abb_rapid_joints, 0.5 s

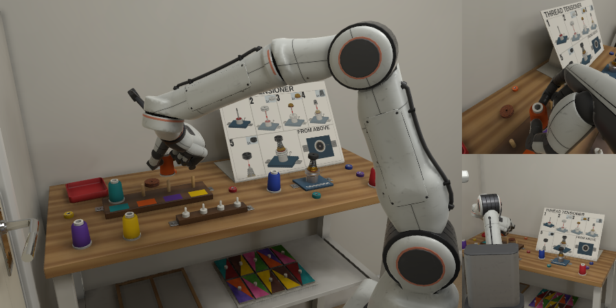R joints -15 15 100 -76 69 129, 726 -7 978, 60 -2 -80, -4 -100 0, 17, tips 24 40 154, 24 92 156, 9 64 89, -15 61 80, -31 59 72. Torso joints 386. Base. Camera -62 684 1378, 59 -73 -34, -78 -62 -2
MoveAbsJ [-14.8,14.6,99.5,-75.7,69.1,129.2], vmax, fine, tool0;
g_MoveTo 17.0;
Set_thumb [24.0,39.9,154.4];
Set_index [24.3,92.1,156.3];
Set_middle [9.0,64.2,88.8];
Set_ring [-14.5,60.6,79.7];
Set_little [-31.3,59.5,72.1];
Set_torso [385.8];
Set_base [0.0,0.0,0.0];

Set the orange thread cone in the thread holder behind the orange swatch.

MoveAbsJ [-16.0,23.7,89.9,-74.7,65.3,128.3], vmax, fine, tool0;
g_MoveTo 1.9;
Set_thumb [24.9,48.5,151.4];
Set_index [25.4,83.5,152.9];
Set_middle [9.1,63.9,89.2];
Set_ring [-14.8,60.7,79.7];
Set_little [-30.4,58.8,72.3];
Set_base [0.0,0.1,0.0];
